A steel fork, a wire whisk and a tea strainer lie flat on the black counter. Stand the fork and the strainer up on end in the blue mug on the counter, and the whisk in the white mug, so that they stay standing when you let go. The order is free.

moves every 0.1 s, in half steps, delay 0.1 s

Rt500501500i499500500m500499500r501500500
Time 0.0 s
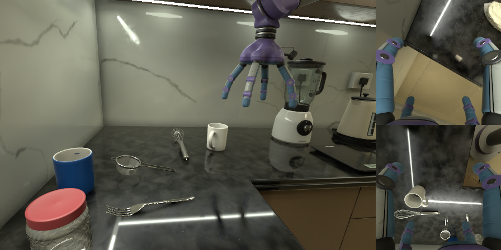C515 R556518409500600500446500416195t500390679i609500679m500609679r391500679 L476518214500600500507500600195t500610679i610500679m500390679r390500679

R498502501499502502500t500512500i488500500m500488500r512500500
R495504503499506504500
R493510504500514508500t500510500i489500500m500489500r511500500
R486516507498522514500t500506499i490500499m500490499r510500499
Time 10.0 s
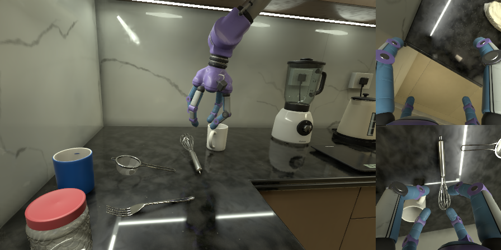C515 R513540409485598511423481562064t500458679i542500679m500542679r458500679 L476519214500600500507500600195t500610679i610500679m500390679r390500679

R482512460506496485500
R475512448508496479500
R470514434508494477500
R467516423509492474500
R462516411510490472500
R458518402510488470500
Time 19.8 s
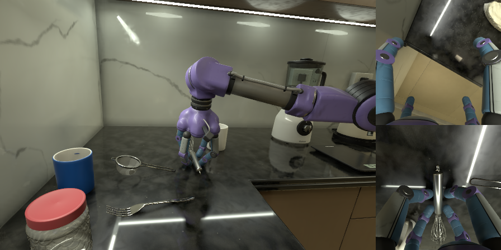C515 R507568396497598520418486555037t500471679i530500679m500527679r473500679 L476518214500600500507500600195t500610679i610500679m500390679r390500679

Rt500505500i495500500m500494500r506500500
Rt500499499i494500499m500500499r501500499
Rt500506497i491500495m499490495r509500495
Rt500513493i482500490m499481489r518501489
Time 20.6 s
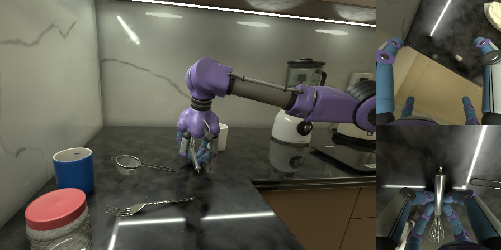C515 R507569396497598520418486555022t500478677i521505677m504519676r482495676 L476518214500600500507500600195t500610679i610500679m500390679r390500679

Ri480491488r518509489
Ri480490488m492480488
R500494500i480489488r518510489
R500486500
R499472502502498501500t500515492i480488488m491480489r518511490
R498460506502494501500i480487487m490480488r518512489
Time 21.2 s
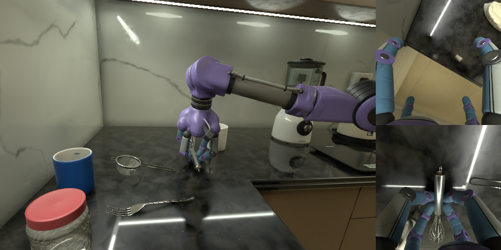C515 R507567396497598520418486555022t500477677i521504677m504519677r481496676 L476518214500600500507500600195t500610679i610500679m500390679r390500679

R496446514507488498500
R494434523514478495500i480485488r519513489
R490424530521468493500
R489422541523460490500i480484488m489480488r519514489
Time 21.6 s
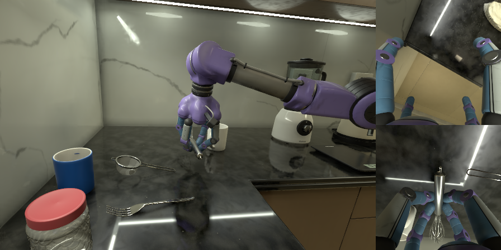C515 R507556399495597525413484546022t500478677i521504677m504520677r481496676 L476518214500600500507500600195t500610679i610500679m500390679r390500679

R490420545529454485500
R491420547532452482500t501515491i480483487m488480488r519515488
R494420546533452478500
R498422547533454472500t501515491m487480488r519516488
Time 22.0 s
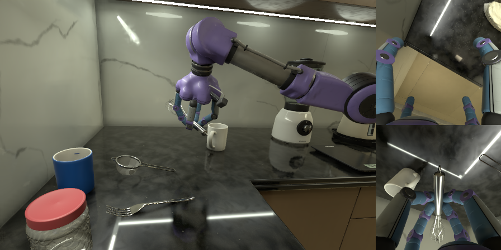C515 R504539408494590542402487512023t500477677i521504677m504520677r481496676 L476518214500600500507500600195t500610679i610500679m500390679r390500679

R501424544532456467500
R504426538530456465500
R511432536529460460500
R515436535528462458500t501515492m486480488r519517488
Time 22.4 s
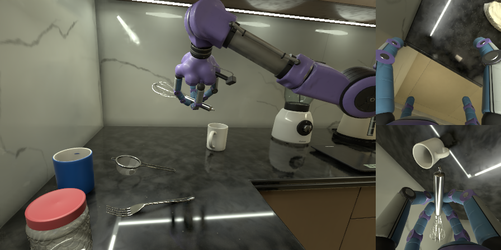C515 R505522418496580560403511478023t500478677i521504677m504520677r481496676 L476518214500600500507500600195t500610679i610500679m500390679r390500679

R517444529527466453500
R522448527526468451500t501515491m485479487
R523456523522470448500t501515491m484479487
R525462521519474445500t501515491
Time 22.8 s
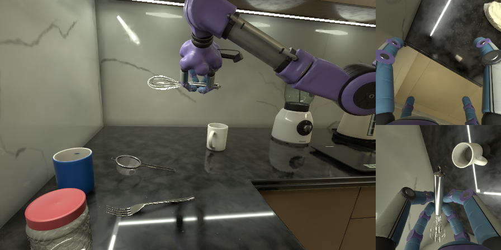C515 R509508426505566575425552459023t500477677i521504677m504520677r481497676 L476519214500600500507500600195t500610679i610500679m500390679r390500679

R526466518517476445500t501515491
R527470514516478442500t501515492m483479487
R530476512514480442500t501515492
R528480510512484439500t501515492i480483488
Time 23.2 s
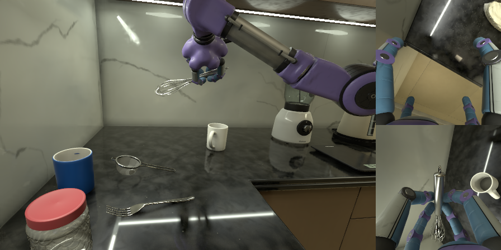C515 R515500430515552584462581456023t500478677i521504677m503520677r481496676 L476518214500600500507500600195t500610679i610500679m500390679r390500679

R529484506509486438500t501515491
R528486503507488438500t502516491
R529488502505490437500t502516491
R527490499505492437500t502516491
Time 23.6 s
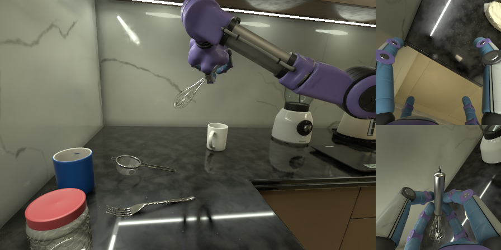C515 R521497432526539588501591459023t500478677i521504677m503520677r481496676 L476518214500600500507500600195t500610679i610500679m500390679r390500679

R525490499502494438500t502515491
R524490496502496440500t502516491
R518492495500498448500t502516491
R514494493499500458500t502516491
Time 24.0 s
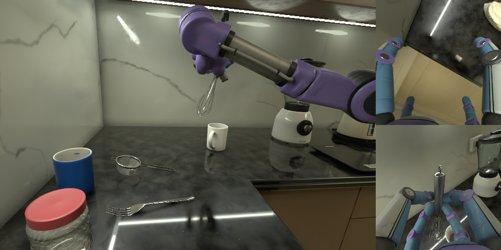C515 R527494432536523590544581462023t500478677i521504677m503520677r481496676 L476518214500600500507500600195t500610679i610500679m500390679r390500679

R509496496500500471500t502516491i480483487
R507498498501500480500t502516491
R502498499501500490500t502516491
Rt502516491
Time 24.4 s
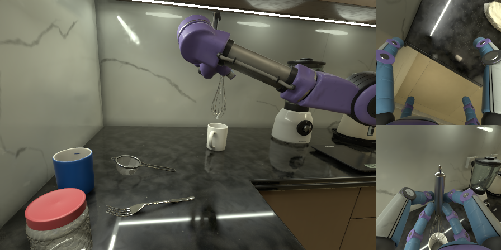C515 R530493431540514590562568461023t500478677i521504677m503520677r481496676 L476518214500600500507500600195t500610679i610500679m500390679r390500679

R500500500500500500500t502516491
Rt502516491
Rt502516491
R500506500t502516491
R500516500498500501500t502516491
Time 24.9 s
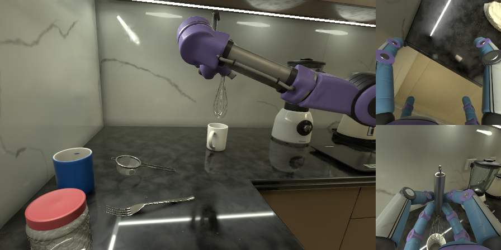C515 R530493431541514590563567461023t500478677i521504677m503520677r481496676 L476518214500600500507500600195t500610679i610500679m500390679r390500679

R500532500t502516491
R499546502498500501500t502516491
R502556507495500503500t502516491
R505556514490500506500t502516491
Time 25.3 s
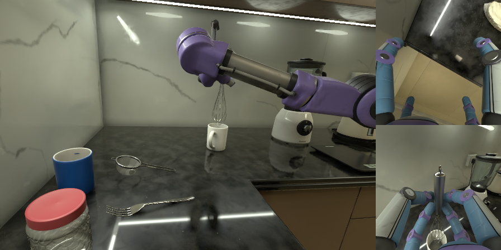C515 R530500431540516590562567460023t500478677i521504677m503520677r481496676 L476518214500600500507500600195t500610679i610500679m500390679r390500679

R509552521483500508500t502516491
R513550528479500509500t502516491
R516546533477500510500t502516491
R516544533477500510500t502516491
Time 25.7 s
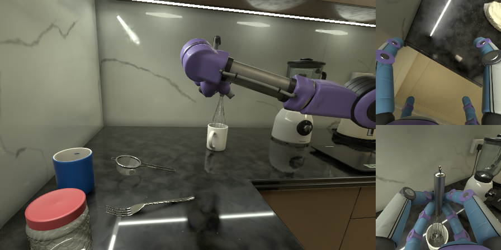C515 R532512436539529587559565452023t500478677i521504677m503520677r481496676 L476518214500600500507500600195t500610679i610500679m500390679r390500679

R513540528479500509500t502516491
R509538521483500508500t502516491
R505526514490500506500t502516491
R502516507495500503500t502516491
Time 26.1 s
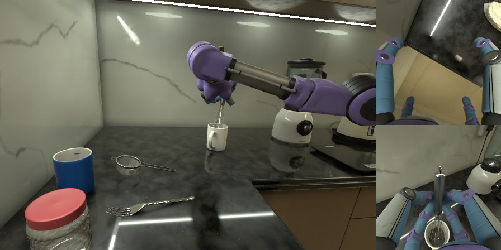C515 R534521441537543582555562443023t500478677i521504677m503520677r481496676 L476518214500600500507500600195t500610679i610500679m500390679r390500679

Rt502516491
Rt502516490
Rt502516490
Rt502516490
R500500500t502514492i482486489m486482489r517514490
Rt501506497i492496496m496492496r507504496
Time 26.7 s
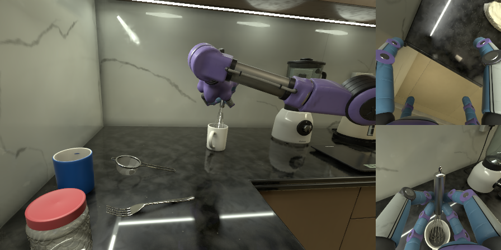C515 R534523442537544582554561443023t500478677i521504677m503520677r481496676 L476518214500600500507500600195t500610679i610500679m500390679r390500679

Rt500499500i501500500m500501500r499500500
Rt500497500i503500500m500503500r497500500
Rt500495500i505499500m499505500r495501500
Rt500486501i514496501m497516501r484503501
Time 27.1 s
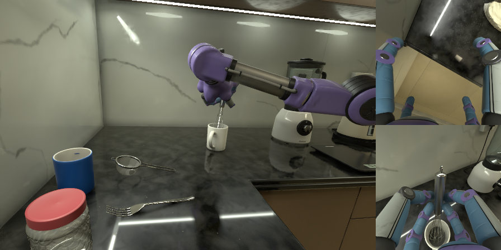C515 R534523442537544582554561443027t500475677i523505677m504522677r479495677 L476518214500600500507500600195t500610679i610500679m500390679r390500679

Rt500485501i517495501m496517501r481504502
Rt500491501i512496501m497512501r486503502
Rt500498501i505498501r494502501
hold
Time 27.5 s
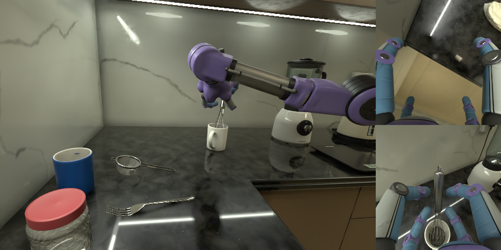C515 R535523442537544582554561443057t500461678i538500678m500538678r462499678 L476518214500600500507500600195t500610679i610500679m500390679r390500679

Rm500500501
R497496495
R493490486
R488478470
R480466457
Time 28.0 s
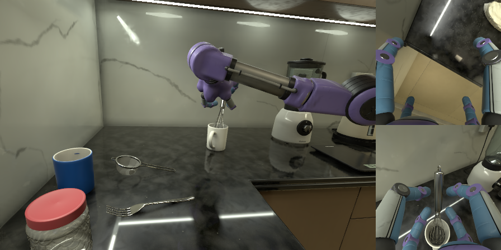C515 R534522440537544582554561443056t500462679i538500679m500538679r462500678 L476518214500600500507500600195t500610679i610500679m500390679r390500679

R477454448
R476446444
R480454453
R484466469
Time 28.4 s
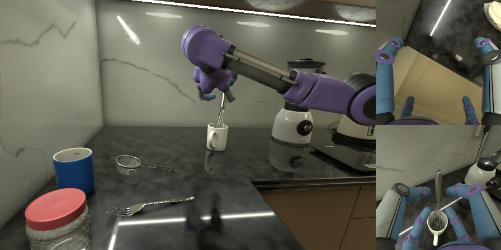C515 R529513430536544582554561443056t500463679i538500679m500538679r462500678 L476518214500600500507500600195t500610679i610500679m500390679r390500679

R492482483
hold
hold
hold
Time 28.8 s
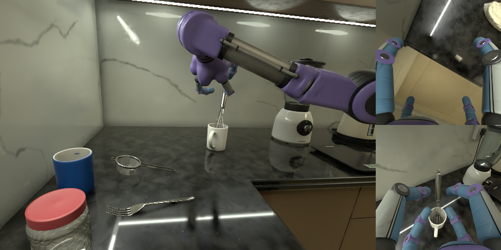C515 R527508425537544582554561443056t500463679i538500679m500538679r462500678 L476518214500600500507500600195t500610679i610500679m500390679r390500679

R497502497501500504500t500498500i502500501m500502500r498500501
R494502492499502512500
R490504483498506522500i502500500
R486506475499510533500
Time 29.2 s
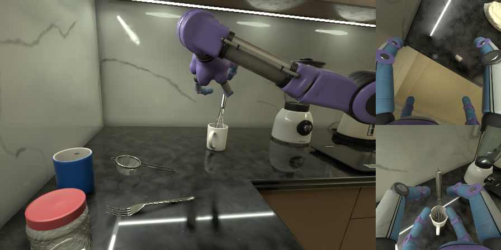C515 R526508424535547581550564442059t500461679i539500679m500539679r461500679 L476518214500600500507500600195t500610679i610500679m500390679r390500679

R480508468499512543500
R475510462497516551500
R472510457493520556500
R471510455491522558500
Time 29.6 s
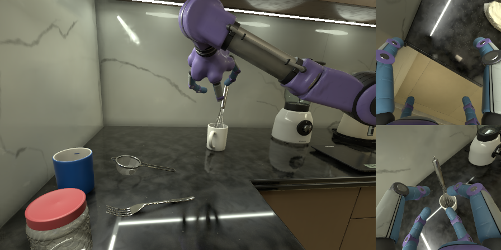C515 R521511417525558577520575437060t500461679i540500679m500540679r460500679 L476518214500600500507500600195t500610679i610500679m500390679r390500679

R473510455491526556500
R472512457490528553500
R472512457486530552500
R472512457484530552500
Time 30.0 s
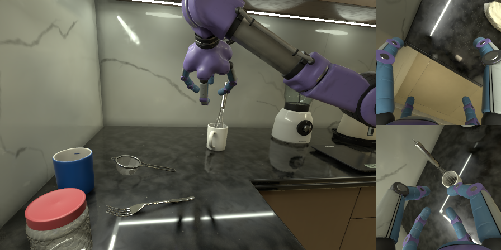C515 R515514407513571569476570433060t500461679i540500679m500540679r460500679 L476518214500600500507500600195t500610679i610500679m500390679r390500679

R472514457482532551500
R472516457481536549500
R472514457479538546500
R472514457477538546500
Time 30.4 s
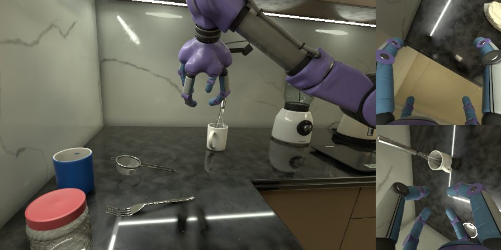C515 R509517397500582558437545436060t500461679i540500679m500540679r460500679 L476518214500600500507500600195t500610679i610500679m500390679r390500679

R474516458474538543500
R474518460473540540500
R474518460473540538500
R474520458472542536500
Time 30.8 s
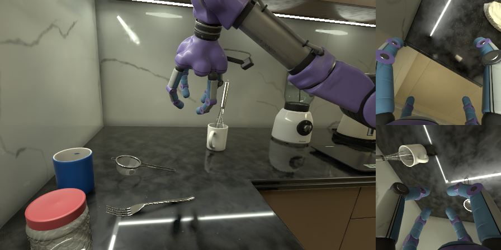C515 R502521387488589544412511454060t500461679i540500679m500540679r460500679 L476518214500600500507500600195t500610679i610500679m500390679r390500679

R474520458468542533500
R474520460467542530500
R474520460467544530500
R474522460465546528500
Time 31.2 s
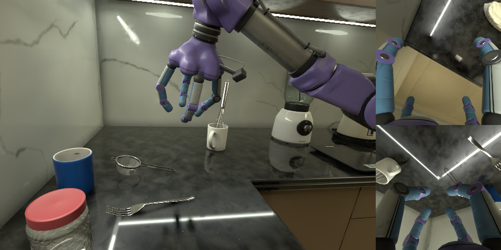C515 R496525378477593529403481485060t500461679i540500679m500540679r460500679 L476518214500600500507500600195t500610679i610500679m500390679r390500679

R474522460464544525500
R476524460463544523500
R476524460463544521500
R475524462462544519500
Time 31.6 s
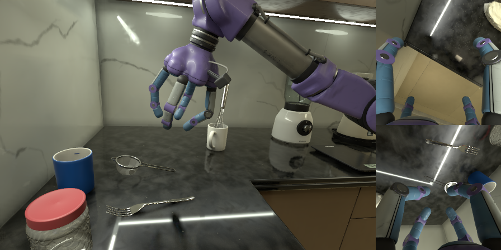C515 R490530368467594514410465525060t500461679i540500679m500540679r460500679 L476518214500600500507500600195t500610679i610500679m500390679r390500679

R474524460460544518500
R476526460458546516500
R475528462457544513500
R475526462458544511500
